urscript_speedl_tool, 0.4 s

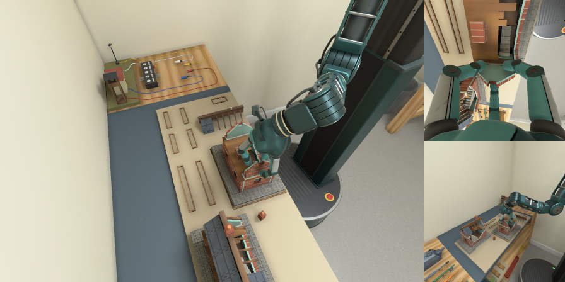R 110 554 337, -13 99 -4, 97 12 -21, 37, tips 0 -27 152, 23 13 152, -23 14 153. Base. Camera 705, -3 80 60, 100 4 0

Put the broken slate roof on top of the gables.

speedl(in_tool([0.001, 0.000, -0.009, 0.00, 0.00, 0.00]), a=5)
rq_move(191)
set_thumb([0.000, 0.000, 0.000])
set_index([0.000, 0.000, 0.000])
set_middle([0.000, 0.000, 0.000])
set_base([0.000, 0.000, 0.000])
